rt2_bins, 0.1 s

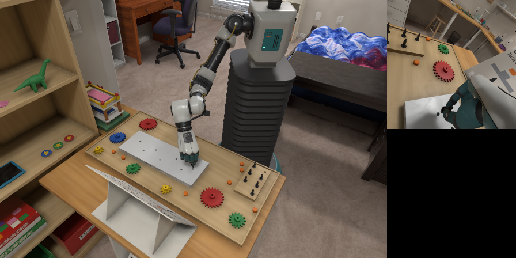R 577 -393 78, 3 2 -100, 96 27 4, 0, tips 16 38 124, 17 56 126, 6 45 63, -10 42 56, -22 42 51. Base. Camera 1316 -411 886, -76 2 -65, 2 100 1

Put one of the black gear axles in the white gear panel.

0 128 127 125 124 131 128 255 128 128 128 128 128 128 128 128 128 128 128 128 128 128 128 128 128 128
